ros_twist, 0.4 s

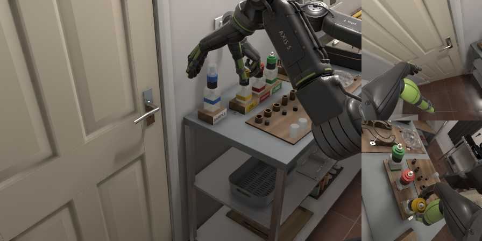R 565 -248 164, 19 7 -98, -93 -32 -20, 35, tips 15 21 124, 24 72 125, 6 71 126, -10 43 56, -22 42 51. L 463 339 442, 0 0 -100, -100 0 0, 96, tips 15 12 123, 21 -106 124, 4 -106 125, -13 -107 122, -28 -104 102. Base. Camera 190 1091 831, 38 -75 -54, -90 -42 -4

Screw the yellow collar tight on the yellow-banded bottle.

right_twist: {linear: {x: 0.001, y: -0.001, z: -0.001}, angular: {x: 0.00, y: 0.02, z: -2.03}}
right_gripper: {position: 0.020}
right_thumb: {thumb_x: 0.000, thumb_y: -0.007, thumb_z: 0.003}
right_index: {index_x: 0.000, index_y: 0.005, index_z: 0.000}
right_middle: {middle_x: -0.001, middle_y: 0.007, middle_z: 0.002}
right_ring: {ring_x: 0.000, ring_y: 0.000, ring_z: 0.000}
right_little: {little_x: 0.000, little_y: 0.000, little_z: 0.000}
left_twist: {linear: {x: 0.000, y: 0.000, z: 0.000}, angular: {x: 0.00, y: 0.00, z: 0.00}}
left_gripper: {position: 0.096}
left_thumb: {thumb_x: 0.000, thumb_y: 0.000, thumb_z: 0.000}
left_index: {index_x: 0.000, index_y: 0.000, index_z: 0.000}
left_middle: {middle_x: 0.000, middle_y: 0.000, middle_z: 0.000}
left_ring: {ring_x: 0.000, ring_y: 0.000, ring_z: 0.000}
left_little: {little_x: 0.000, little_y: 0.000, little_z: 0.000}
cmd_vel: {linear: {x: 0.000, y: 0.000}, angular: {z: 0.000}}
